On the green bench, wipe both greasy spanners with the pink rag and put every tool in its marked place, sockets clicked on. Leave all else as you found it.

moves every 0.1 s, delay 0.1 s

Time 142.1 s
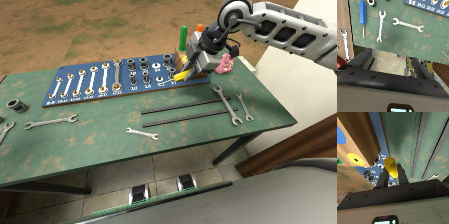C555 R518569343466592521530531410023e602530305 L388541282500600500598500521110e374518219 E488555

R502484511513492489500
R502484511512492488500
R502484511511492487500
R502483511511492487500
R502483511511492487500
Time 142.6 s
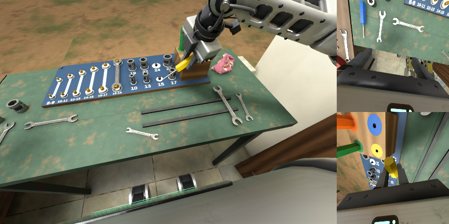C555 R519560349482591537551541424023e597524309 L388541282500600500598500521110e374518219 E488555

R502483510511492487500
R503483510511492487500
R503483511510492486500
R502483511509493485500
R502482511509493485500
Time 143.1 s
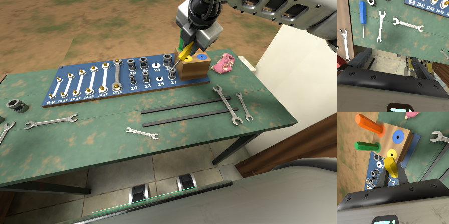C555 R520551355499585552571538441023e590518313 L388541282500600500598500521110e374518219 E488555

R502482510509493485500
R502482510509493485500
R502482510508493485500
R502482510508494484500
R502482510508494484500
